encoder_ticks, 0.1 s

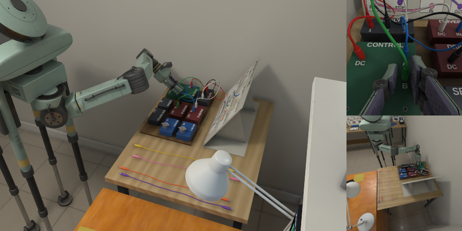R joints -45 104 -105 86 -120 101 116, 456 610 72, 77 15 -62, 20 -98 2, 21. Torso joints 581. Base. Camera 1243 -664 1059, -43 66 -61, 84 54 0
1536,3235,849,3024,680,3198,3367,21,581,0,0,2048

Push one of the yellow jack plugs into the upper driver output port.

1533,3242,857,3033,688,3210,3371,21,582,0,0,2048
